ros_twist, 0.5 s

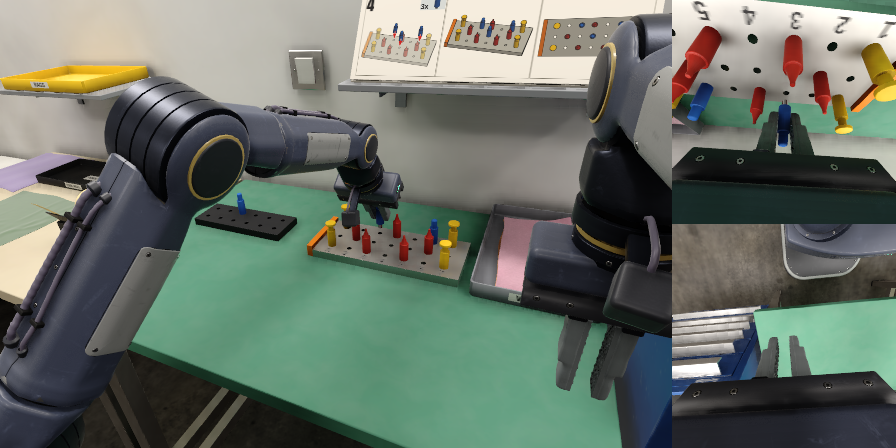R 285 -254 172, 0 0 -100, 0 100 0, 13. L 678 62 63, 57 0 -82, 0 100 0, 14. Base. Camera 4 -190 451, 77 40 -49, 43 -90 -7

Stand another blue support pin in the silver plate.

right_twist: {linear: {x: 0.000, y: 0.000, z: 0.000}, angular: {x: 0.00, y: 0.00, z: 0.00}}
right_gripper: {position: 0.013}
left_twist: {linear: {x: 0.000, y: 0.000, z: -0.017}, angular: {x: 0.00, y: 0.00, z: 0.00}}
left_gripper: {position: 0.000}
cmd_vel: {linear: {x: 0.000, y: 0.000}, angular: {z: 0.000}}
